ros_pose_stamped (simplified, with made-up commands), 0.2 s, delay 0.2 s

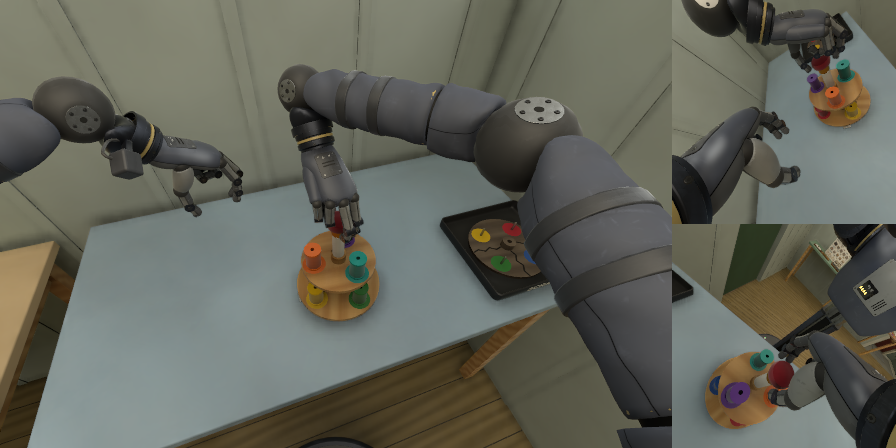R 496 -7 232, 0 0 -100, -91 -42 0, 51, tips 15 14 125, 24 79 125, 7 80 126, -10 41 66, -22 39 60. L 515 213 262, 0 1 -100, -61 79 1, 54, tips 15 -12 124, 24 -81 126, 6 -81 126, -10 -40 66, -22 -39 60. Base. Head 0 48. Camera 129 -1 630, 67 0 -74, 0 -100 0
right_pose: {position: {x: 0.4960, y: -0.0074, z: 0.2316}, orientation: {x: 0.843, y: -0.538, z: 0.000, w: 0.001}}
right_gripper: {position: 0.0507}
right_thumb: {thumb_x: 0.0149, thumb_y: 0.0139, thumb_z: 0.1248}
right_index: {index_x: 0.0242, index_y: 0.0792, index_z: 0.1253}
right_middle: {middle_x: 0.0066, middle_y: 0.0799, middle_z: 0.1256}
right_ring: {ring_x: -0.0101, ring_y: 0.0406, ring_z: 0.0657}
right_little: {little_x: -0.0215, little_y: 0.0393, little_z: 0.0596}
left_pose: {position: {x: 0.5153, y: 0.2130, z: 0.2616}, orientation: {x: -0.324, y: 0.946, z: 0.003, w: 0.000}}
left_gripper: {position: 0.0540}
left_thumb: {thumb_x: 0.0149, thumb_y: -0.0121, thumb_z: 0.1244}
left_index: {index_x: 0.0238, index_y: -0.0812, index_z: 0.1255}
left_middle: {middle_x: 0.0064, middle_y: -0.0809, middle_z: 0.1257}
left_ring: {ring_x: -0.0098, ring_y: -0.0400, ring_z: 0.0661}
left_little: {little_x: -0.0216, little_y: -0.0388, little_z: 0.0597}
base: {forward: 0.0000, left: 0.0000, turn_left: 0.000}
head: {pan: -0.001, tilt: 0.837}

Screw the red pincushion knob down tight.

right_pose: {position: {x: 0.4956, y: -0.0060, z: 0.2307}, orientation: {x: 0.841, y: -0.541, z: 0.001, w: 0.003}}
right_gripper: {position: 0.0395}
right_thumb: {thumb_x: 0.0148, thumb_y: 0.0189, thumb_z: 0.1248}
right_index: {index_x: 0.0242, index_y: 0.0733, index_z: 0.1253}
right_middle: {middle_x: 0.0066, middle_y: 0.0739, middle_z: 0.1256}
right_ring: {ring_x: -0.0101, ring_y: 0.0405, ring_z: 0.0650}
right_little: {little_x: -0.0213, little_y: 0.0393, little_z: 0.0596}
left_pose: {position: {x: 0.5149, y: 0.2138, z: 0.2616}, orientation: {x: -0.324, y: 0.946, z: 0.003, w: 0.000}}
left_gripper: {position: 0.0539}
left_thumb: {thumb_x: 0.0150, thumb_y: -0.0121, thumb_z: 0.1244}
left_index: {index_x: 0.0238, index_y: -0.0814, index_z: 0.1255}
left_middle: {middle_x: 0.0063, middle_y: -0.0805, middle_z: 0.1256}
left_ring: {ring_x: -0.0099, ring_y: -0.0402, ring_z: 0.0653}
left_little: {little_x: -0.0215, little_y: -0.0387, little_z: 0.0598}
